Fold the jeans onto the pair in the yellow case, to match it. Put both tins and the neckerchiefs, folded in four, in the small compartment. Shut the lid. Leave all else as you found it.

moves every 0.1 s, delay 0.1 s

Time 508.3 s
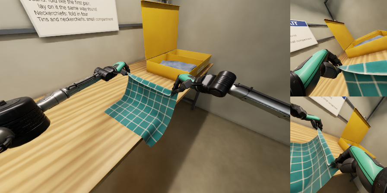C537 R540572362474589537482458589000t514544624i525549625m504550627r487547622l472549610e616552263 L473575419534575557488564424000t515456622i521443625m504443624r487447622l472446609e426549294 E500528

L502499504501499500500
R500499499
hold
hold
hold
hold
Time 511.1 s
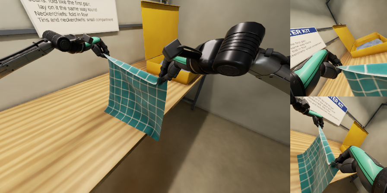C537 R516539334474589537482458589000t514544624i525549625m504550627r487547622l472549610e608542275 L449536392532581549484556418000t515456622i521443625m504443624r487447622l472446609e393535275 E500528

R488480485 L487477486497501501500
R488480486 L487478486
R488481486 L487479485498500500500
R487481484 L486479484498500501500
R486481482 L485479483498501501500
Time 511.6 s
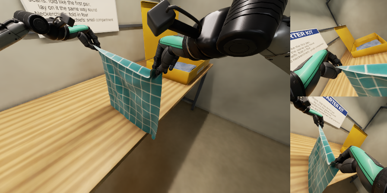C537 R509529326474589537482458589000t514544624i525549625m504550627r487547622l472549610e602536281 L442525384531583546483552416000t515456622i521443625m504443624r487447622l472446609e389531271 E500528

R485480482 L484479482498501500500
R485480482 L484480482498500501500e493491490
R485482482 L484481483498500501500e493491489
R487484484e485482507 L486483484498501501500
R491488488 L490487488498501500500
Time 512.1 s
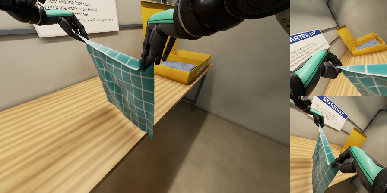C537 R501519317474589537482458589000t514544624i525549625m504550627r487547622l472549610e592527287 L434515375530585543482549415000t515456622i521443625m504443624r487447622l472446609e386527265 E500528

R495492492 L494491492498500500500
R498500497500501500500 L497501497
R501507501 L500507501
R504514504500501500500 L503514504500500500500
R505519506 L505519506501500500500
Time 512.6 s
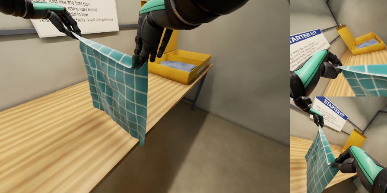C537 R499519314475589538483458589000t514544624i525549625m504550627r487547622l472549610e592527287 L432514372530586541482548414000t515456622i521443625m504443624r487447622l472446609e385528264 E500528

R506521506500501500500 L505521506
R507521506500502500500 L505521507
R507519507500502500500 L506518507501500500500
R508517508500502500500 L508516508
R509516509500502499500 L509515510502500499500
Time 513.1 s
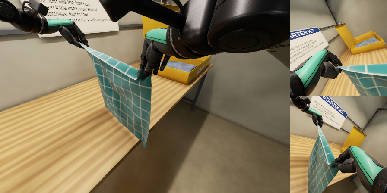C537 R502529318476589538485458589000t514544624i525549625m504550627r487547622l472549610e596533285 L435525376530585542481549415000t515456622i521443625m504443624r487447622l472446609e385531265 E500528

R510515510500502499500 L509515511
R511515512500502500500 L509515511501499499500
R511515512500502500500 L510514512501499500500
R512515512500503500500 L511514512502500500500
R512515512 L510514512
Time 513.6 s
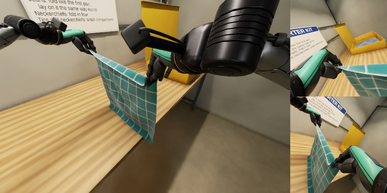C537 R508537324477589539488458590000t514544624i525549625m504550627r487547622l472549610e601539282 L440532382531584544482551416000t515456622i521443625m504443624r487447622l472446609e387534268 E500528

R511515512500502500500 L510514512502499499500
R511515512500503500500e509505492 L510514512
R512515511500503499500e509504492 L510514512502499499500e506502507
R512514512500503499500e509504492 L510514512
R512515512e507506492 L510513512502499500500
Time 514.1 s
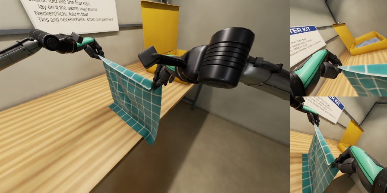C537 R513544331479589540492458590000t514544624i525549625m504551627r487547622l472549610e606542277 L446540389532582547484554417000t515456622i521443625m504443624r487447622l472446609e391536273 E500528

R512515513500502500500 L510514512502500500500
R513515513500503500500 L510513513502500499500
R513514513500503500500 L511513513502499499500
R512515513500503500500 L511514513
R513515513500503500500 L511513513502499500500
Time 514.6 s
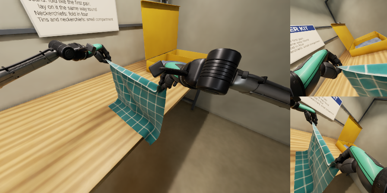C537 R519552338480589541496458590000t514544624i525549625m504551627r487547622l472549610e609545274 L452548395532580550485556419000t515456622i521443625m504443624r487447622l472446609e396539278 E500528

R513515513500503500500 L511514514
R513515513 L511514514502500499500
R514515514500503499500 L511513514502499499500
R514515514500503499500 L511514514502499500500
R514515514500503500500 L511514514502499500500
